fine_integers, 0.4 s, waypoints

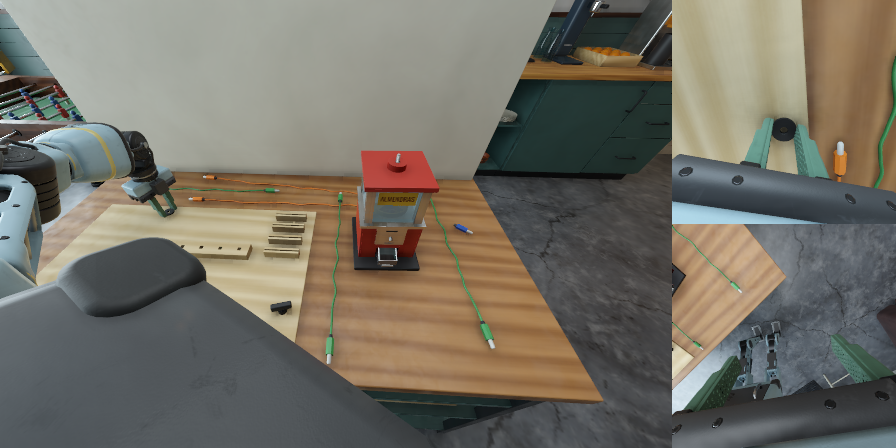R 378 -281 405, -1 1 -100, 0 -100 -1, 110. L 354 778 21, 0 0 -100, 99 16 0, 27. Base. Head 32 45. Camera 154 43 521, 60 37 -71, 53 -85 0
37836,-28059,40538,-31355,-54,139,11000,35376,77812,2069,-20402,-23861,50,2687,0,0,0,5604,7887

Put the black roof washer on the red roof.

37836,-28061,40537,-31354,-54,139,11000,36306,75547,4374,-20410,-23850,46,34,8,-6,2,5602,7883
